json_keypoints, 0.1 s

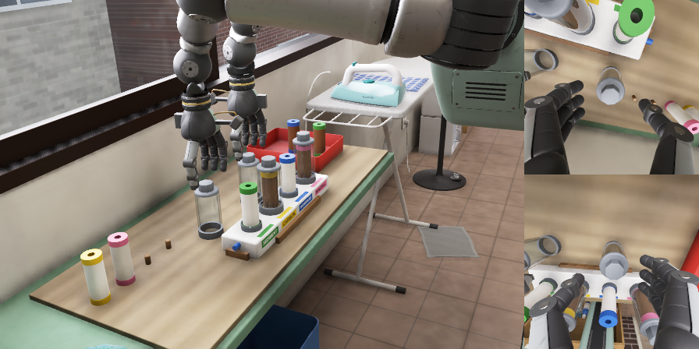R 598 -44 983, 0 0 -100, 16 -99 0, 82, tips 0 -51 145, 23 49 147, 0 49 147, -23 49 147. L 598 136 985, 0 0 -100, -17 98 0, 82, tips 0 51 145, 23 -49 147, 0 -49 147, -23 -49 147. Base. Camera -43 979 1424, 47 -79 -39, -87 -49 -6
{"right": {"points": [597.9, -43.8, 1102.8, 589.9, 6.9, 982.9, 606.2, -94.1, 982.7], "thumb": [0.0, -50.5, 145.1], "index": [23.0, 48.9, 146.7], "middle": [0.0, 49.4, 146.8], "ring": [-23.0, 48.5, 146.5]}, "left": {"points": [598.6, 135.6, 1105.3, 589.5, 186.0, 985.4, 607.3, 85.6, 985.2], "thumb": [0.0, 50.5, 145.2], "index": [23.0, -48.8, 146.8], "middle": [0.0, -49.2, 146.8], "ring": [-23.0, -48.8, 146.7]}, "base": [0.0, 0.0, 0.000]}

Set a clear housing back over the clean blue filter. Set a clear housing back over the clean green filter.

{"right": {"points": [597.7, -44.7, 1092.0, 589.9, 5.0, 972.1, 605.9, -93.9, 972.0], "thumb": [0.0, -48.5, 145.1], "index": [23.0, 46.9, 146.7], "middle": [0.0, 48.4, 146.8], "ring": [-23.0, 46.5, 146.5]}, "left": {"points": [598.4, 136.0, 1095.4, 589.5, 185.4, 975.5, 606.9, 86.9, 975.3], "thumb": [0.0, 48.5, 145.2], "index": [23.0, -47.8, 146.8], "middle": [0.0, -49.0, 146.8], "ring": [-23.0, -46.8, 146.7]}, "base": [0.0, -0.1, 0.000]}
